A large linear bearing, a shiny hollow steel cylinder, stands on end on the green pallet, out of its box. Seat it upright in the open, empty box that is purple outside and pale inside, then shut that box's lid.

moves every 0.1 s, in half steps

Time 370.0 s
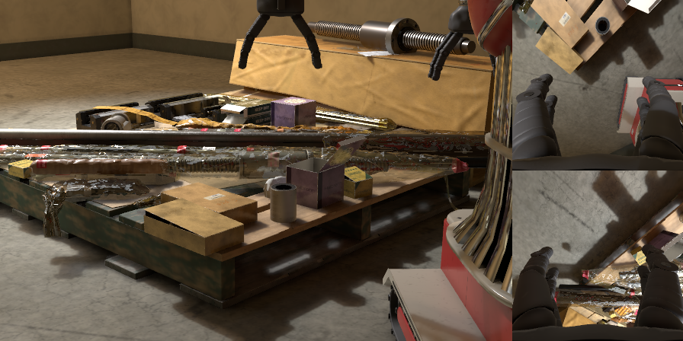C516 R619561669500600500400500498126t518426647i518574647m482574647r482426647e697503645 L513548625500600500600500502126t518574647i518426647m482426647r482574647e477491551

R500496500 L500498500
L500506502500498500500t500496500i500504500m500504500r500496500
L502520510500494500500t500493500i500508500m500508500r500492500
R500498498 L504540520500490500500t500490500i500510500m500510500r500490500
L504558530500486500500t500490500i500510500m500510500r500490500
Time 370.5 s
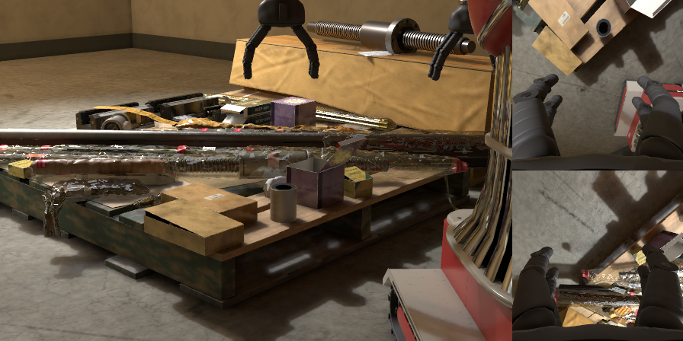C516 R619561669500600500400500498126t518426647i518574647m482574647r482426647e697503645 L513553628500600500600500506116t518567647i518434647m482434647r482566647e476488555

L502568534502484500500t500491500i500510500m500510500r500490500
L503574536502484500500t500494500i500510500m500510500r500490500e500400598
L503576536500482500500t500495500i500511500m500511500r500489500e514402619
Re500506502 L504582540500480500500t500494500i500510500m500510500r500490500e529436631
L504590544502478500500t500493500i500504500m500504500r500496500
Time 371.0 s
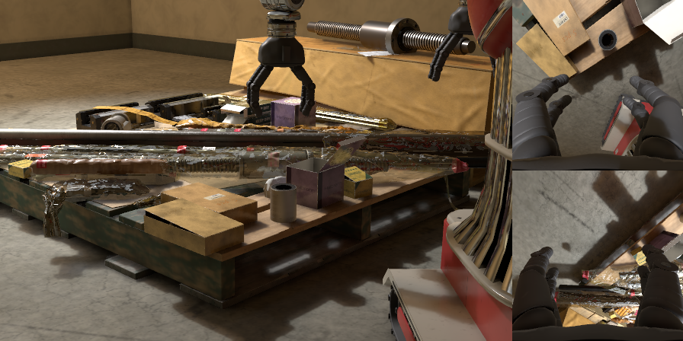C516 R619561669500600500400500498126t518426647i518574647m482574647r482426647e697504645 L514577639499600499597501524086t518553647i518451647m482451647r482549647e479466583

L507592546504478497500t500492500i500503500m500503500r500497500
L507592546502480498500t500497500i500512499m500512499r500488499
L507596548502480500500t500478498i500539492m500539492r500461492
L507592546502480500500t500502500i500499500m500499500r500501500
L505580540502480500500t500503500i500490501m500490501r500510501
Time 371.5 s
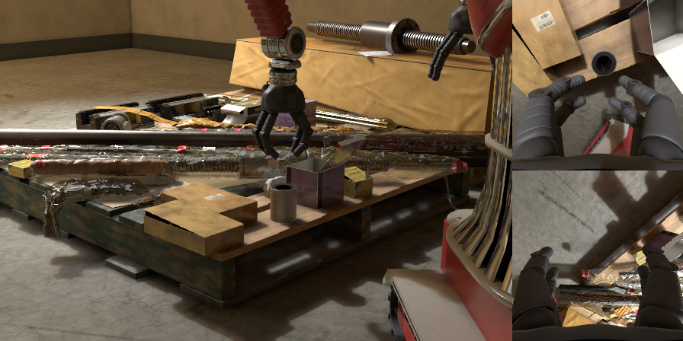C516 R619561669500600500400500498126t518426647i518574647m482574647r482426647e697504645 L516601650500600499591500541048t518538647i518474644m482474644r482526644e491473611

L504568534502484500500t500507500i500481502m500481502r500519502
L503550526502488500500t500502499i500490500m500490500r500510500
L501530516502492500500t500501500
L501512508
L500502502
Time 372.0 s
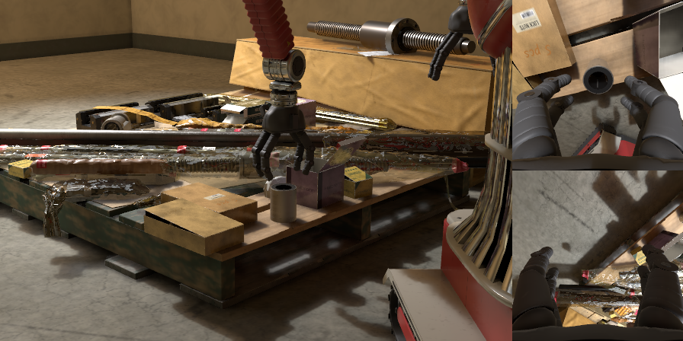C516 R619561669500600500400500498126t518426647i518574647m482574647r482426647e697504645 L516613656500600500587500550078t518547647i518453646m482453646r482547646e498483619

hold
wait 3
L500494500
hold
L500494498
hold
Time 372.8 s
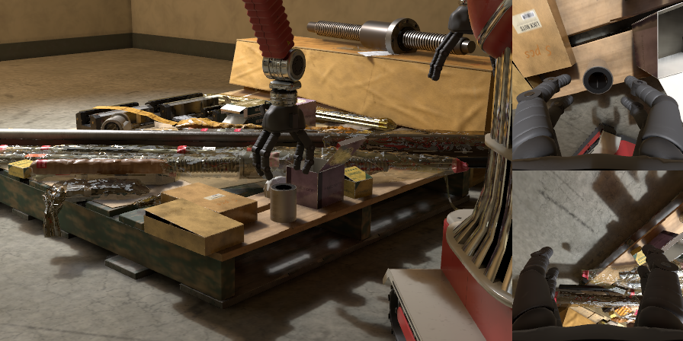C516 R619561669500600500400500498126t518426647i518574647m482574647r482426647e697504645 L516613657500600500587500550078t518547647i518453646m482453646r482547646e498483619

hold
L500500500i500501500m500501500r500499500
L500512500t500496500i500504500m500504500r500496500
L502524500t500495500i500505500m500505500r500495500
L502532500i500505500m500505500r500495500
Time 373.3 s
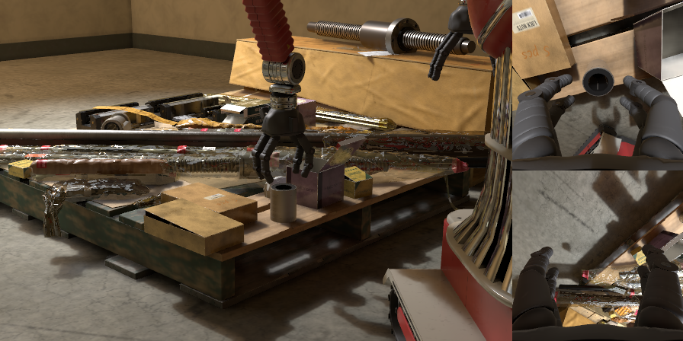C516 R619561669500600500400500498126t518426647i518574647m482574647r482426647e697504645 L517616657500600500587500549072t518544647i518456646m482456646r482544646e499485620

L500534500500498502500t500496500i500505500m500505500r500495500e531522525
L500532500t500496500i500505500m500505500r500495500e541514535
L500524502500500500500t500495500i500505500m500505500r500495500e541508535
L500514498t500495500i500505500m500505500r500495500
Lt500495500i500505500m500505500r500495500
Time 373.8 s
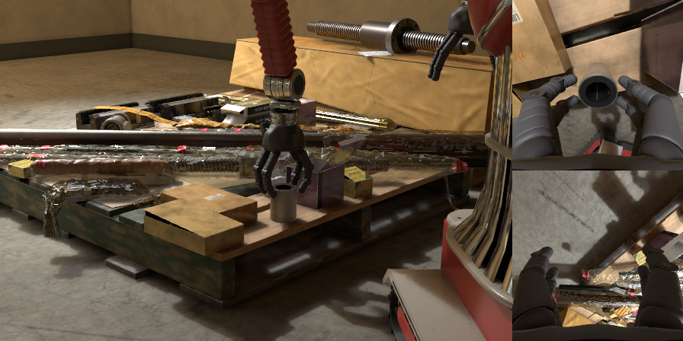C516 R619561669500600500400500498126t518426647i518574647m482574647r482426647e697503645 L517624657500600500587500550058t518537647i518463646m482463646r482537646e507489627

Lt500495500i500505500m500505500r500495500
Lt500495500i500505500m500505500r500495500
Lt500495500i500505500m500505500r500495500
Lt500495500i500505500m500505500r500495500
Lt500498500i500501500m500502500r500498500
Lt500479493i500529490m500529490r500471490
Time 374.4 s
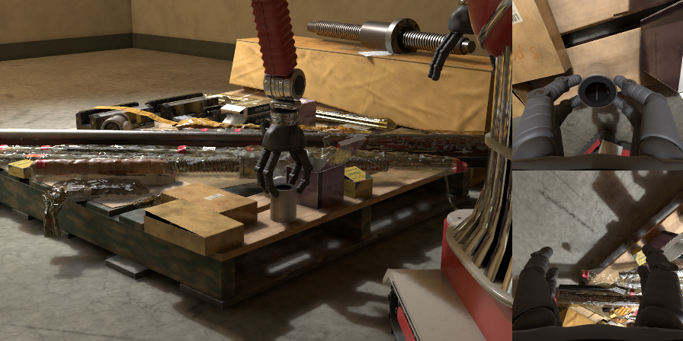C516 R619561669500600500400500498126t518426647i518574647m482574647r482426647e697503645 L517624657500600500587500550046t518531647i518469647m482469647r482531647e507488627

Lt500461481i500552471m500553471r500448471
Lt500450468i500562451m500563451r500438451
L500492500t499452469i500561452m500562452r500439452
L500478500t498454471i500561453r500439453
L500460500t498455472
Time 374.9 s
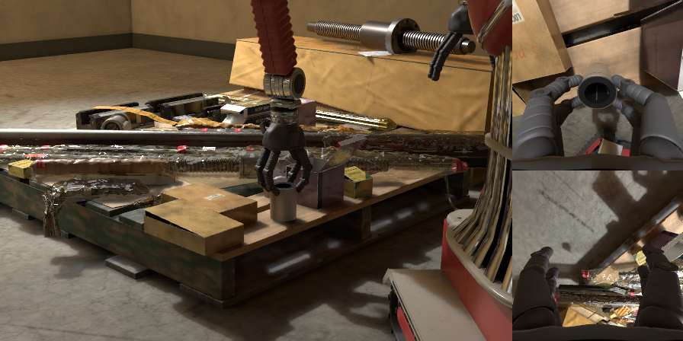C516 R619561669500600500400500498126t518426647i518574647m482574647r482426647e697503645 L517623657500600499587500550039t520526645i518471645m482471646r482528645e507488627

L500434500r500440454
L500412500
L503398507
L509398515
L523414536
